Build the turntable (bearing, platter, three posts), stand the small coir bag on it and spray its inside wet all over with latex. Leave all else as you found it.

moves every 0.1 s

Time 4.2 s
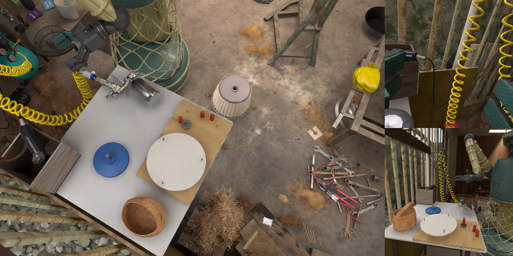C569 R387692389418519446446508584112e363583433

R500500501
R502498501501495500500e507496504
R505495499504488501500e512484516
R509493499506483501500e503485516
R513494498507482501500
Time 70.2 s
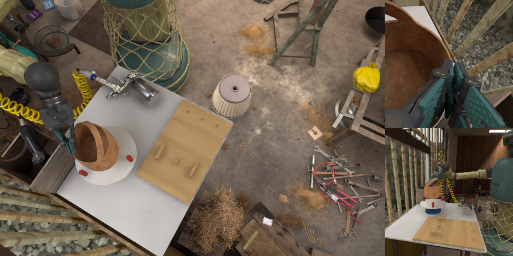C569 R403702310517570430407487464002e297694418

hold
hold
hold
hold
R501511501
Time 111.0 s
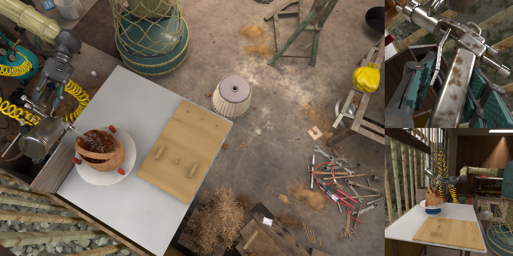C569 R376701349474516405426433509047e291665473

R505493506498505501500
R505494506498504501500
R505494505499504502500
R505495505499504502500
R505494505498504501500
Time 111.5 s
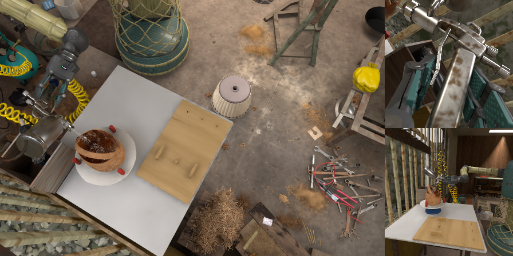C569 R378699351465515408430430515047e296663469

R505495505498503501500
R504494504499503502500
R503494504499503502500
R503493504499503502500
R504493504499503503500
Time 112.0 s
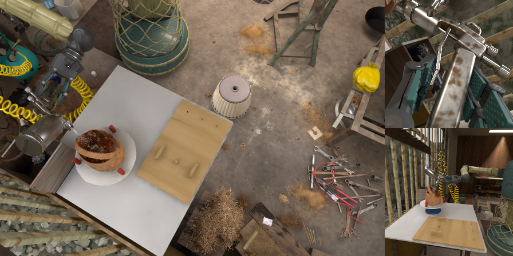C569 R380697353459514410434427519047e300662467

R505492505499503504500
R506491505499504504500
R507490506500504504500
R508490507500504505500
R507490507500504506500
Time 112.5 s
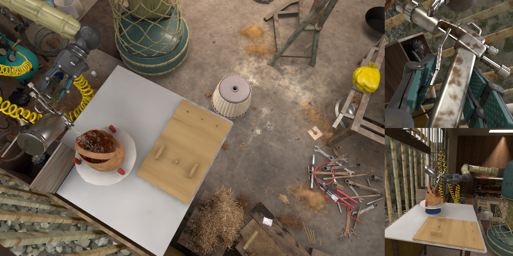C569 R383693355451512414443421521047e306658464

R507490506500504506500
R508490505501504505500
R507491504501504504500e520504490
R506492504500504504500
R503495503
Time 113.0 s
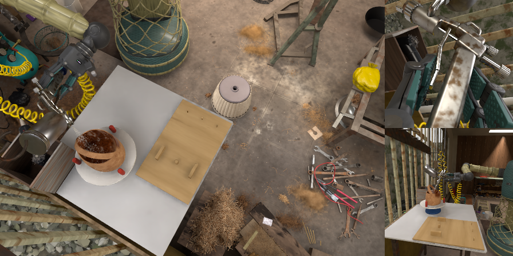C569 R386689356443511418454414521047e313655461

R502497502
hold
hold
hold
R501498502498500500500
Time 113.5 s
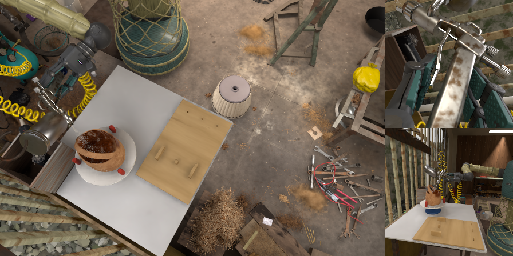C569 R386689356443510418454414521047e314655461

hold
hold
hold
hold
R503496502500502501500
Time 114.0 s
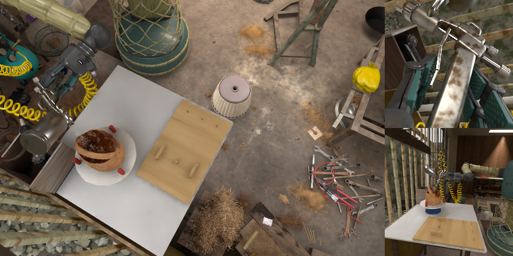C569 R386689356443510418455414522047e314655461

R505493501502503503500
R507492500503503504500
R506492500504503503500
R506492499505503503500
R505491497505502503500
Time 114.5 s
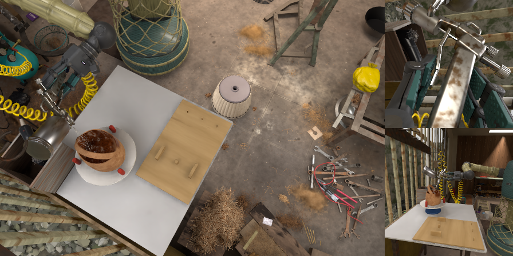C569 R389686355437514423462409514047e320651459

R505492497505502503500
R504493497504502502500
R503494497503501501500
R501494497502500501500
R499495498501499500500
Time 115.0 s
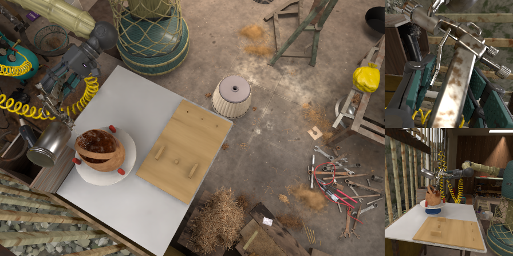C569 R391684352435520427467406504047e325648458

R497496499501498498500
R493498497500494496500
R488498496499491495500
R484499494499489494500
R483500492500487493500
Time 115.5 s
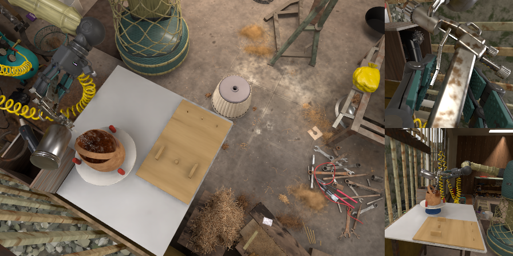C569 R386684349446527420461408496047e315648462

R484501490500486492500
R484501490499486492500e474515510
R485501490499486493500e477517509
R487500490499487495500e481515508
R491499492499489497500e490511504
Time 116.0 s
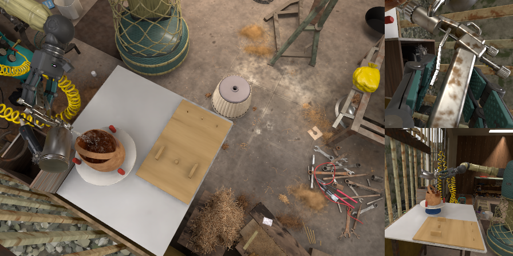C569 R378685343473534410454413481047e297652471

R494498493498491498500e494510502
R496498494498491498500e496512500
R495498494498491499500e497509500
R495499494498492499500e499509499
R496498494498492499500e500510498
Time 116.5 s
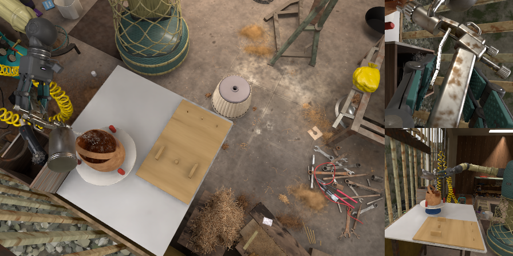C569 R375686338489534406458413474047e290653475

R497498494498492499500e501510497
R497498495498493499500e503508496
R497498496498494500500e504509495
R498497497499496499500e506508494
R499497499499497499500
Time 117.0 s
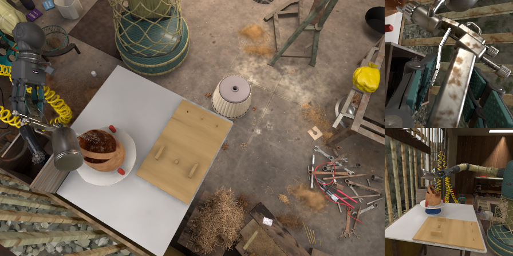C569 R373686334501533406462413469047e287654477

R500498500
R500498501499500498500
R500499501500500497500
R499499501500500496500
R498499501500500496500
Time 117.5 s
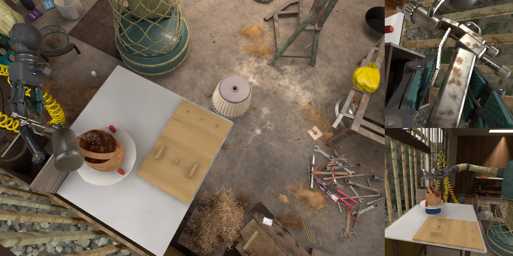C569 R373686333503534406461414468047e286655478

R498500501501500495500
R498500501501500495500
R498500502501501495500
R498501502501502494500
R498502503501503494500
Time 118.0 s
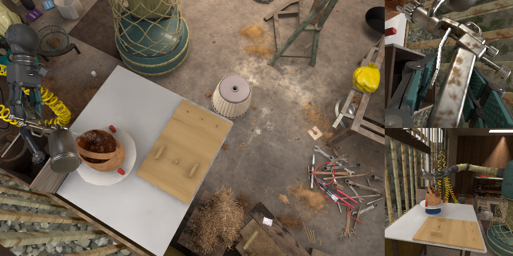C569 R371688333504537407454418465047e286655478

R498500503502503495500
R497490500507502499500e517492488
R495478495511501503500e523481486
R496472493513500504500e529477483
R497474494511500503500e529482483
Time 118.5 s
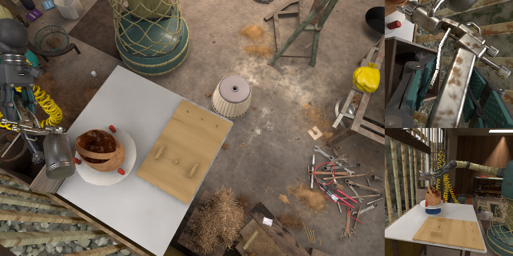C569 R369682330500554416456424452047e291646476

R498483498506500501500e522493486
R499492501500501498500
R499498502497501498500
hold
hold
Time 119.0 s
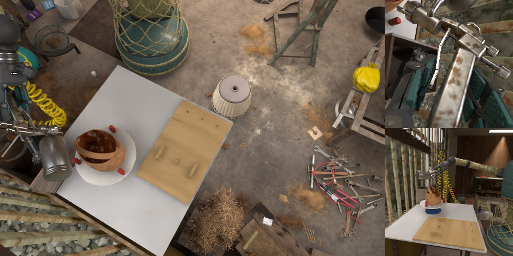C569 R368679329498558419457426448047e294643475

hold
hold
hold
R501497503
hold
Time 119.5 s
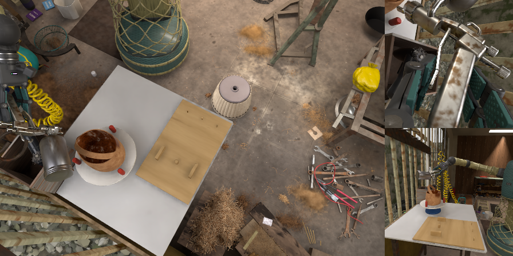C569 R368679329498559419457426448047e294643475

hold
hold
hold
hold
hold
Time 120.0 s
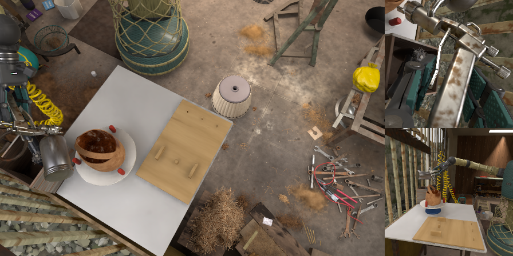C569 R368678329498559419457426448047e294643475

hold
hold
hold
hold
hold
